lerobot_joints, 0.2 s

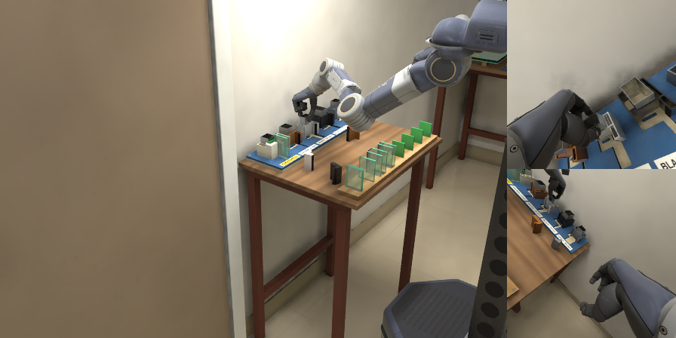R joints 100 88 -99 120 80 -46 7, 388 -339 179, -1 1 -100, 97 25 0, 25, tips 15 19 124, 15 75 126, 7 43 74, -10 40 66, -21 39 59. L joints 9 56 -59 60 20 -68 44, 656 59 85, 0 2 -100, -100 -2 0, 9, tips 15 -30 125, 16 -63 126, 7 -45 63, -10 -42 56, -22 -42 51. Torso joints 647. Base. Camera -464 1627 880, 59 -66 -46, -76 -65 -3
{"right_j1.pos": 100.3, "right_j2.pos": 88.3, "right_j3.pos": -98.9, "right_j4.pos": 119.7, "right_j5.pos": 80.1, "right_j6.pos": -46.4, "right_j7.pos": 7.1, "right_grip.pos": 26, "right_thumb_x.pos": 14.9, "right_thumb_y.pos": 19.0, "right_thumb_z.pos": 124.3, "right_index_x.pos": 14.6, "right_index_y.pos": 74.6, "right_index_z.pos": 125.5, "right_middle_x.pos": 6.7, "right_middle_y.pos": 43.1, "right_middle_z.pos": 73.6, "right_ring_x.pos": -10.0, "right_ring_y.pos": 40.2, "right_ring_z.pos": 66.0, "right_little_x.pos": -21.2, "right_little_y.pos": 38.7, "right_little_z.pos": 59.3, "left_j1.pos": 9.3, "left_j2.pos": 55.9, "left_j3.pos": -58.6, "left_j4.pos": 60.3, "left_j5.pos": 19.6, "left_j6.pos": -68.1, "left_j7.pos": 43.8, "left_grip.pos": 9, "left_thumb_x.pos": 15.0, "left_thumb_y.pos": -30.1, "left_thumb_z.pos": 124.5, "left_index_x.pos": 15.6, "left_index_y.pos": -63.0, "left_index_z.pos": 125.7, "left_middle_x.pos": 6.5, "left_middle_y.pos": -44.8, "left_middle_z.pos": 63.0, "left_ring_x.pos": -10.5, "left_ring_y.pos": -42.4, "left_ring_z.pos": 55.9, "left_little_x.pos": -22.2, "left_little_y.pos": -42.0, "left_little_z.pos": 51.1, "t1.pos": 646.8, "forward.pos": 0.0, "left.pos": 0.0, "turn_left.pos": 0.0}

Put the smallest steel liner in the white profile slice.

{"right_j1.pos": 100.4, "right_j2.pos": 88.3, "right_j3.pos": -99.0, "right_j4.pos": 119.7, "right_j5.pos": 80.0, "right_j6.pos": -46.4, "right_j7.pos": 7.1, "right_grip.pos": 26, "right_thumb_x.pos": 15.0, "right_thumb_y.pos": 18.9, "right_thumb_z.pos": 124.3, "right_index_x.pos": 14.6, "right_index_y.pos": 74.5, "right_index_z.pos": 125.5, "right_middle_x.pos": 6.7, "right_middle_y.pos": 43.2, "right_middle_z.pos": 73.7, "right_ring_x.pos": -10.0, "right_ring_y.pos": 40.2, "right_ring_z.pos": 66.2, "right_little_x.pos": -20.9, "right_little_y.pos": 38.7, "right_little_z.pos": 59.3, "left_j1.pos": 9.2, "left_j2.pos": 55.4, "left_j3.pos": -58.8, "left_j4.pos": 59.8, "left_j5.pos": 19.2, "left_j6.pos": -67.2, "left_j7.pos": 44.0, "left_grip.pos": 0, "left_thumb_x.pos": 16.0, "left_thumb_y.pos": -47.4, "left_thumb_z.pos": 119.5, "left_index_x.pos": 18.1, "left_index_y.pos": -46.2, "left_index_z.pos": 119.8, "left_middle_x.pos": 6.5, "left_middle_y.pos": -44.9, "left_middle_z.pos": 63.0, "left_ring_x.pos": -10.7, "left_ring_y.pos": -42.6, "left_ring_z.pos": 55.6, "left_little_x.pos": -21.8, "left_little_y.pos": -42.0, "left_little_z.pos": 51.2, "t1.pos": 647.1, "forward.pos": 0.0, "left.pos": 0.1, "turn_left.pos": 0.0}
